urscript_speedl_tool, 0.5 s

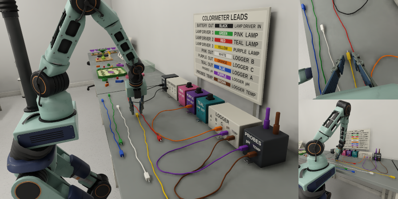R -99 445 1110, -8 91 42, 98 0 20, 30. Base. Camera 1266, -2 33 94, 100 7 0

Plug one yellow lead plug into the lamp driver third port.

speedl(in_tool([-0.008, 0.000, 0.019, 0.00, 0.00, 0.00]), a=5)
rq_move(200)
set_base([0.000, 0.000, 0.000])
